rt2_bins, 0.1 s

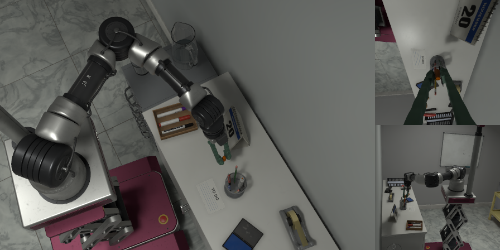R 536 -85 191, 10 -32 -94, 96 30 0, 14. Camera 330 -436 1561, 9 35 -93, 94 -35 -4

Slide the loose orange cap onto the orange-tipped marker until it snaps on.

0 136 114 131 128 128 125 234
